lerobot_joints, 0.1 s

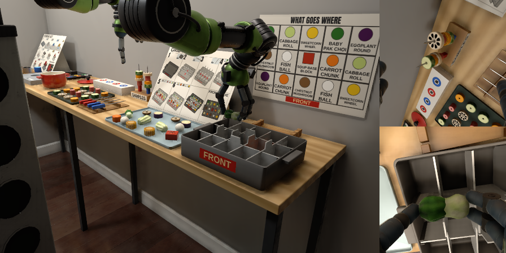R joints 18 2 86 40 -88 89, 477 -278 110, 0 -1 -100, -33 -94 1, 54, tips 0 -35 146, 12 36 147, -12 36 147. L joints 6 30 70 -4 -108 -1, 705 294 252, 53 10 -84, -84 -5 -54, 126, tips 0 75 145, 12 -74 147, -12 -74 147. Torso joints 816. Base. Camera -323 -551 369, 83 44 -35, 47 -88 1
{"right_j1.pos": 18.2, "right_j2.pos": 1.9, "right_j3.pos": 86.1, "right_j4.pos": 39.7, "right_j5.pos": -87.6, "right_j6.pos": 89.2, "right_grip.pos": 43, "right_thumb_x.pos": 0.0, "right_thumb_y.pos": -35.4, "right_thumb_z.pos": 145.6, "right_index_x.pos": 11.5, "right_index_y.pos": 35.6, "right_index_z.pos": 146.9, "right_middle_x.pos": -11.5, "right_middle_y.pos": 35.6, "right_middle_z.pos": 146.9, "left_j1.pos": 5.5, "left_j2.pos": 30.3, "left_j3.pos": 70.3, "left_j4.pos": -3.5, "left_j5.pos": -107.8, "left_j6.pos": -0.9, "left_grip.pos": 100, "left_thumb_x.pos": 0.0, "left_thumb_y.pos": 75.2, "left_thumb_z.pos": 145.4, "left_index_x.pos": 11.5, "left_index_y.pos": -74.1, "left_index_z.pos": 146.5, "left_middle_x.pos": -11.5, "left_middle_y.pos": -74.1, "left_middle_z.pos": 146.5, "t1.pos": 816.2, "forward.pos": 0.0, "left.pos": 0.0, "turn_left.pos": 0.0}

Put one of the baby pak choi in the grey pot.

{"right_j1.pos": 21.0, "right_j2.pos": 0.2, "right_j3.pos": 87.8, "right_j4.pos": 39.5, "right_j5.pos": -81.2, "right_j6.pos": 97.2, "right_grip.pos": 31, "right_thumb_x.pos": 0.0, "right_thumb_y.pos": -31.8, "right_thumb_z.pos": 145.3, "right_index_x.pos": 11.5, "right_index_y.pos": 33.1, "right_index_z.pos": 146.6, "right_middle_x.pos": -11.5, "right_middle_y.pos": 33.2, "right_middle_z.pos": 146.7, "left_j1.pos": 5.5, "left_j2.pos": 30.3, "left_j3.pos": 70.3, "left_j4.pos": -3.5, "left_j5.pos": -107.8, "left_j6.pos": -0.9, "left_grip.pos": 100, "left_thumb_x.pos": 0.0, "left_thumb_y.pos": 75.2, "left_thumb_z.pos": 145.4, "left_index_x.pos": 11.5, "left_index_y.pos": -74.1, "left_index_z.pos": 146.5, "left_middle_x.pos": -11.5, "left_middle_y.pos": -74.1, "left_middle_z.pos": 146.5, "t1.pos": 816.2, "forward.pos": 0.0, "left.pos": 0.0, "turn_left.pos": 0.0}
